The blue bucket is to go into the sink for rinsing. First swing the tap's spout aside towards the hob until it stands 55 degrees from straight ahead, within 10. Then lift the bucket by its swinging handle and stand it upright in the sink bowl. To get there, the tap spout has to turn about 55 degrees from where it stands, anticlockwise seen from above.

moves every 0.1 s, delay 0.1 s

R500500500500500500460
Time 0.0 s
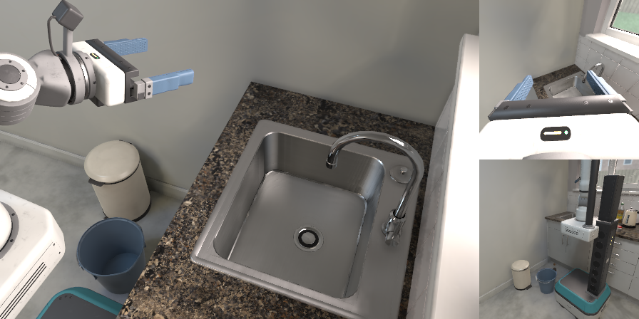C550 R471605390573529562567493426110e347544359

R503504501496498500460
R509512503490496499460
R516521505482493498460
R522529506475489497465
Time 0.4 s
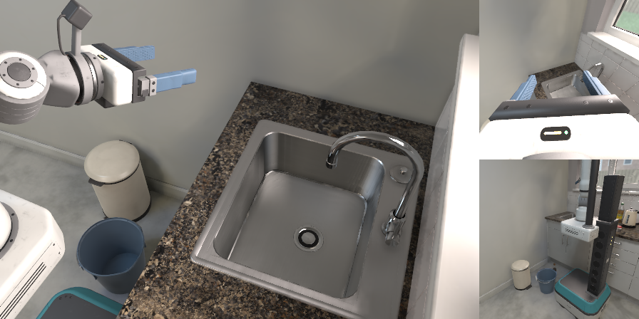C550 R475610391569537561571481432086e353542358

R525533506471488496500
R527534506470488495500
R526533506470487493500
R526533505470487492500
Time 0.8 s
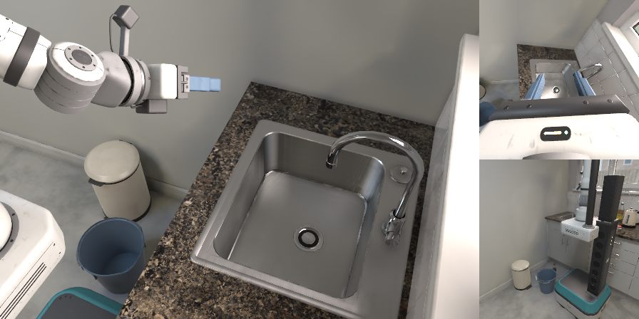C550 R486625394562558553578451462060e372540357

R527533505470487492500
R527532505470487492500
R527531505471487492500
R527531505471487492500
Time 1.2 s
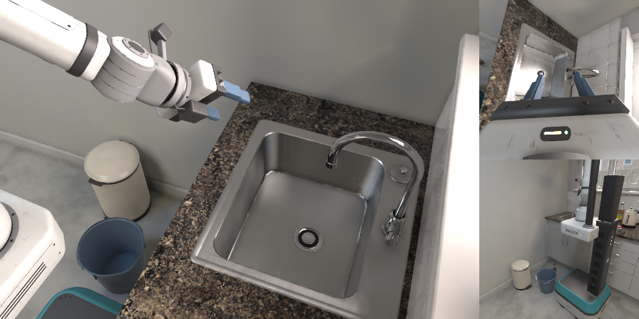C550 R496637396561569538576435498060e385541359

R527531505472486492500
R528531505472484492500
R528530504472483491500
R529528504472483491500
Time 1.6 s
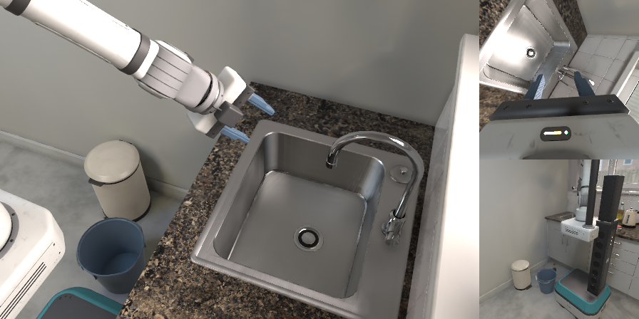C550 R510652399564575520560436549060e406546367

R530527504473483490500
R531526503473484490500
R533525501474485490500
R534523500474486490500
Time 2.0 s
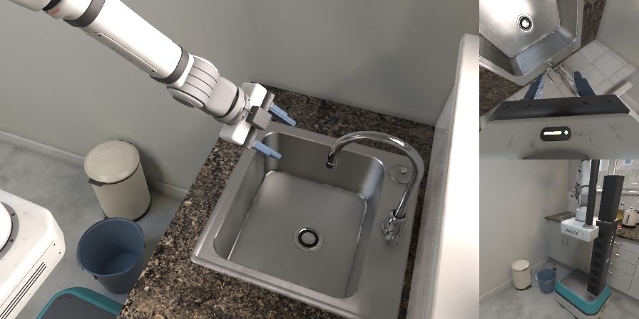C550 R523664400571570507535456583060e422554374

R535521499474487489500
R536520499474487489500
R535518498476488490500
R533517498479489490500
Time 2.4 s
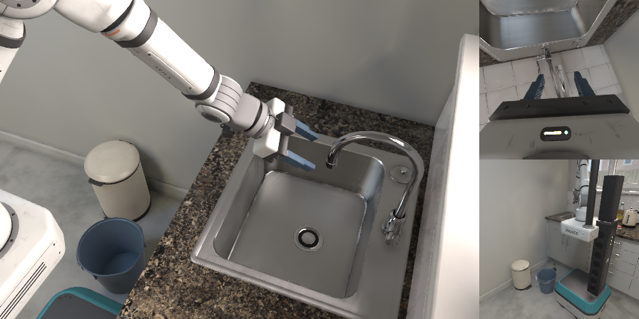C550 R539673400581559497512488598060e437566380

R529514498485492492500
R523512498494496496460
R517509499499498498460
R512507499501498499460
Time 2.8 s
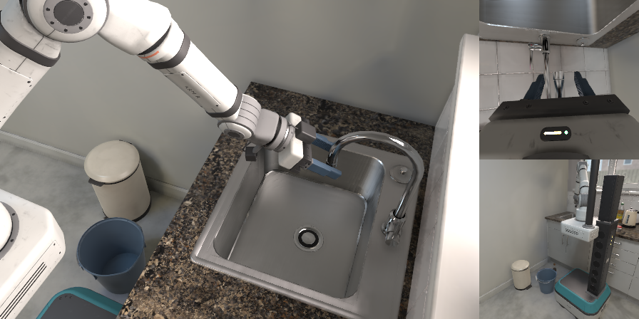C550 R548678399585552496504501600060e444573382

R507504500501499499461
hold
R500500500500500500500
hold
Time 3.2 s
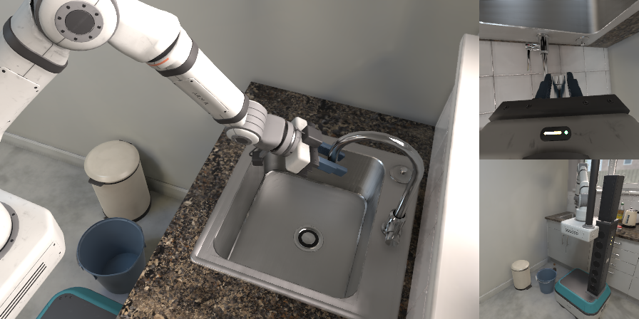C550 R551680399586551498503500600021e447576381

hold
hold
R497500491500498500500
R495499481500496499500
R494499470500495499500
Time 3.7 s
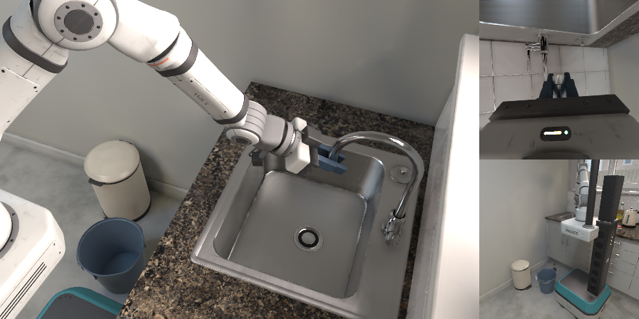C550 R551680398586551499501500600020e447575380

R496499463500494499500
R499499460500493499500
R503500460500493498500
R507500460500494498500
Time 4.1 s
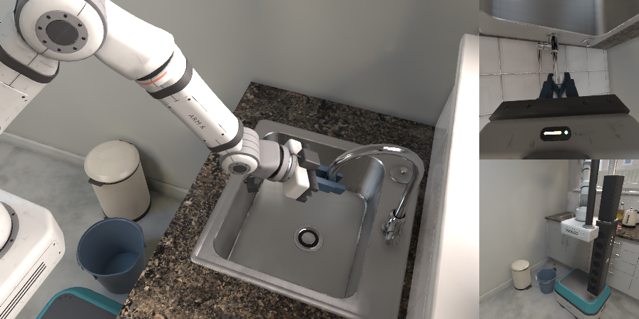C550 R548679385586550508491500600020e447573370

R510500461500494498500
R513500465500494498500
R514500469500495499500
R512500477500496499500
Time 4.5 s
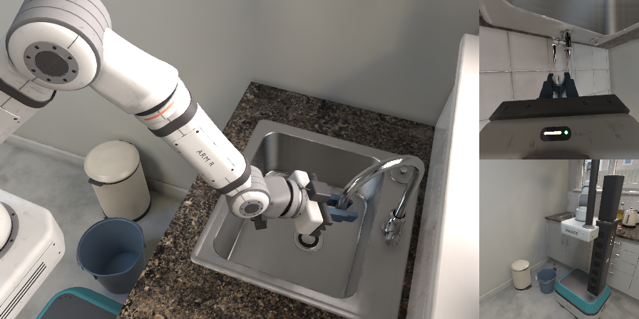C550 R553679368586548518480500598020e450575356

R509500484500498499508
R504500491
hold
hold
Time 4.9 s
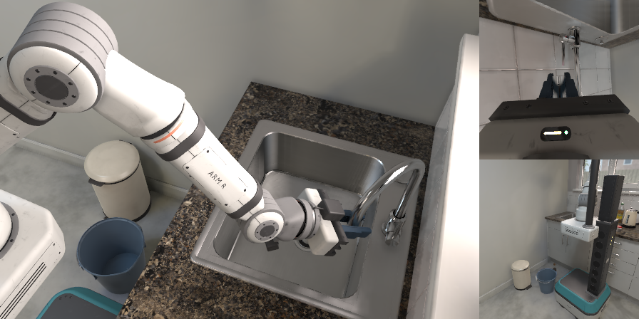C550 R556679363586547521476500597024e451576352

hold
hold
R489497498500500501517
R476495495500501503500
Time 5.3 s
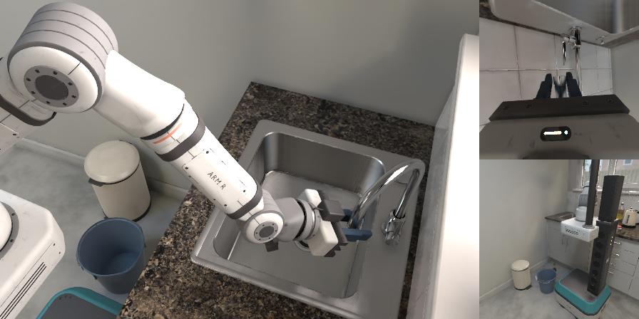C550 R555679362586547521477500597032e450575352

R461493493500503504500
R451494495501504505500
R448498506501503506500
R451504520500501506500
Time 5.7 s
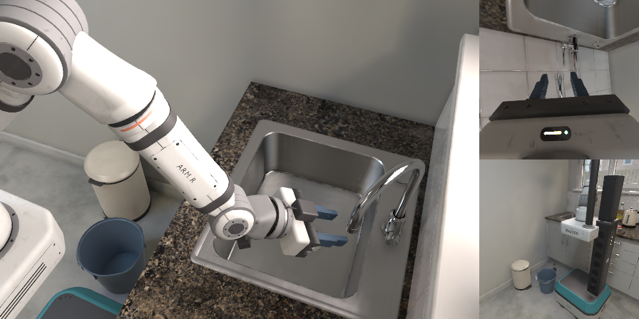C550 R541677360584551518480498598045e442567352

R461512534499499506500
R469517544499498505500
R473519548498497504500
R473519548497497504500
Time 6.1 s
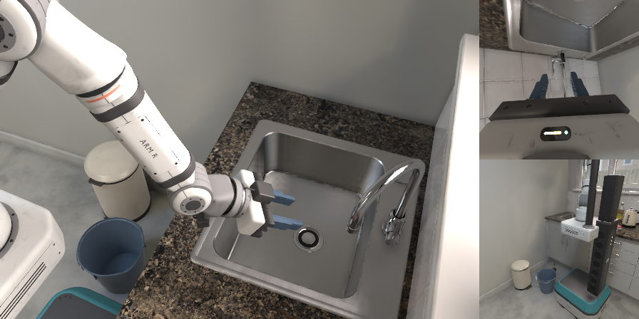C550 R521682375579559517480498598045e437563363

R473518547497496504500
R473518546497496504500
R472518546497496504500
R471518546496495503500
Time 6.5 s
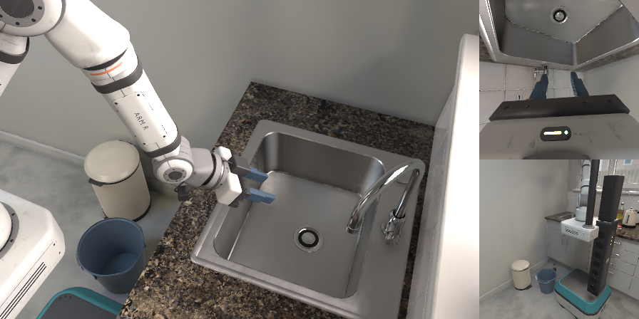C550 R511689393575563518476501597045e437564373

R470518545495495503500
R469517544495495502500
R468516544495494502500
R467516543495494502500
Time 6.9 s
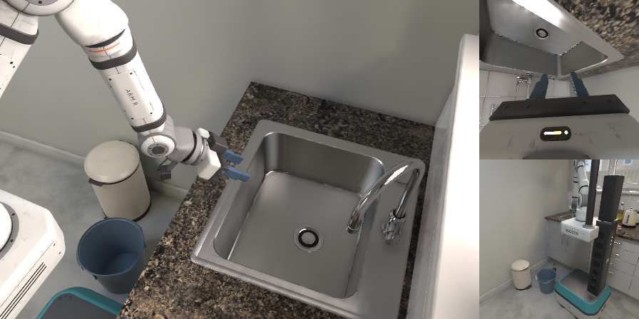C550 R498697412571568518469507595045e435567389

R465516541494494502500
R462515539494494501500
R458513535494494501500
R455514530493494501500
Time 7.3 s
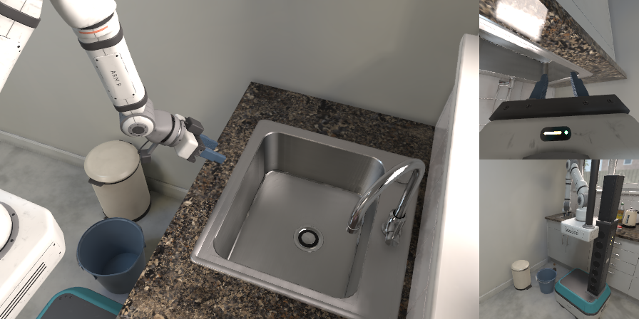C550 R480704432568571518460515590045e426572409

R454517526492494501500
R453522523491494501500
R454525520491494501500
R455526519491494501500
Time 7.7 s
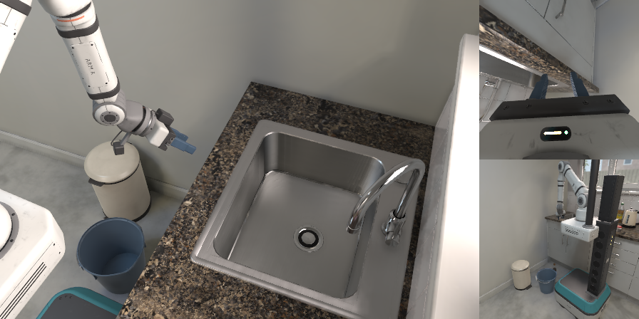C550 R463711441566573515453524585045e417576421

R456528519491494500500
R456529518491494499500
R456530517491494499500
R456530517492494499500
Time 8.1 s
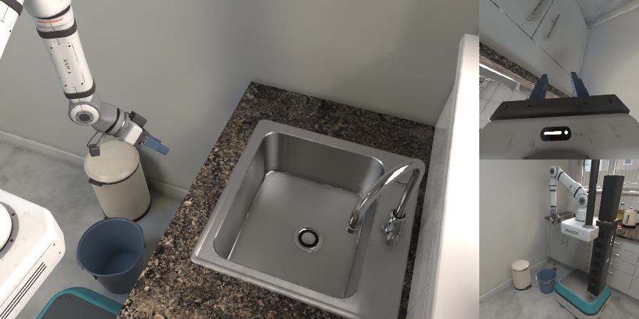C550 R441724450566575510446537575045e400589440

R457530517493495498500
R458531517494495498500
R458531517495496498500
R458531517495496498500
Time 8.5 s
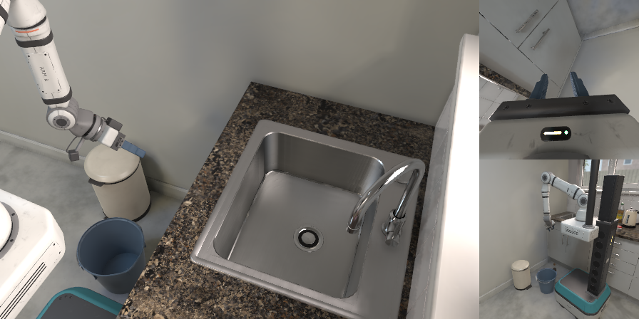C550 R425736456567574508442546567045e386600448

R457532517496497498500
R457532517497498498500
R458532516498498499500
R459532516499499499500
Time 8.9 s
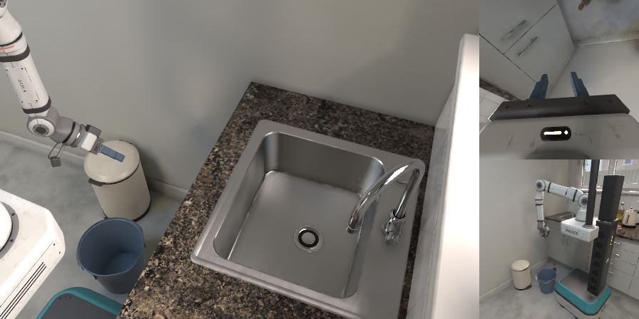C550 R404752464570571506441553561045e363619455

R459533516
R458533516500500501500
R458533516501501502500
R458533516501502502500
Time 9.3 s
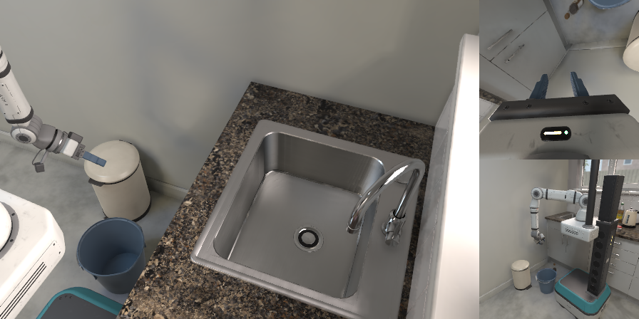C550 R386766471570571505441553561045e348634454

R458534516501502503500
R458534516502503504500
R460531515503504505500
R464528513502505506500
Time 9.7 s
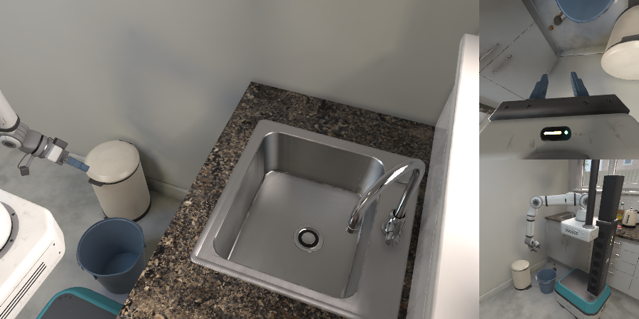C550 R370779477568573504442550564045e340646452

R472523510502505505500
R481516507502504504500
R489508503
hold
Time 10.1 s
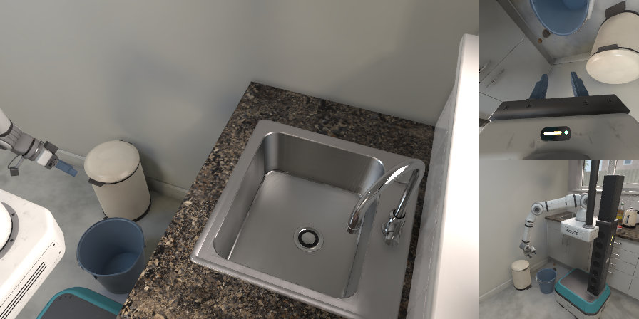C550 R358789481563577501444545570045e335657448

hold
hold
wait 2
R501501500
R500504500e501506501
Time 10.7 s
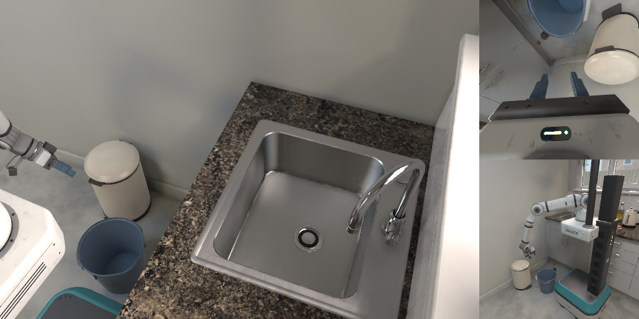C550 R357790481563578502443544570045e335658448

R500509500e500510500
R500514500e500514500
R500518500e500519500
R500522500e501523500
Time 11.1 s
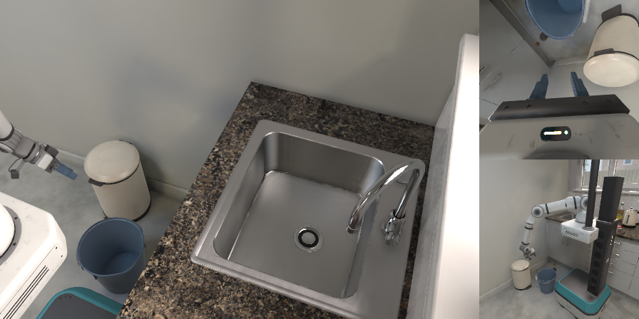C550 R357795481563578502444544570045e335662448

R500523500e501524500
R500523500e500523500
R500522500e500523500
R500519500e500520500
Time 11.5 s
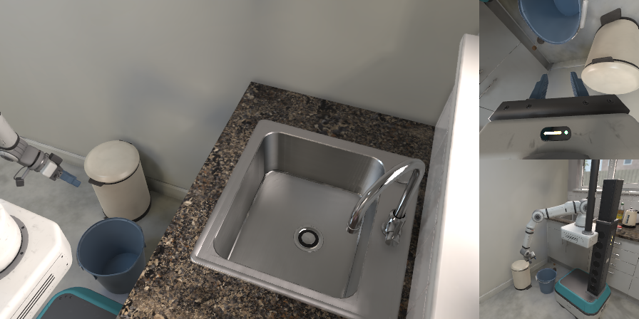C550 R357805481563578502444544570045e335672448

R500517500e500518500
R500516500e500516500
R500517500e500517500
R500517500e500518500
